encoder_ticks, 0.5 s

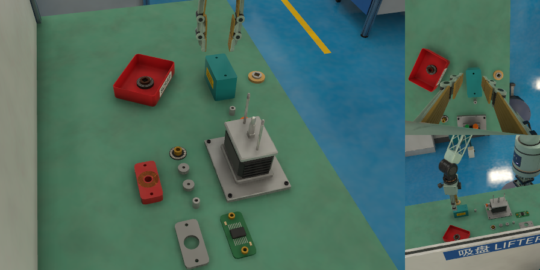R joints -21 49 88 0 42 -134, 853 314 134, 2 1 -100, -43 -90 -2, 61. Torso joints 166. Base. Camera 102 818 732, 58 -36 -73, -50 -87 3
1812,2607,3047,2052,2526,524,61,166,0,0,2048

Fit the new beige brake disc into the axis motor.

1872,2597,3163,2045,2433,688,64,166,0,0,2048
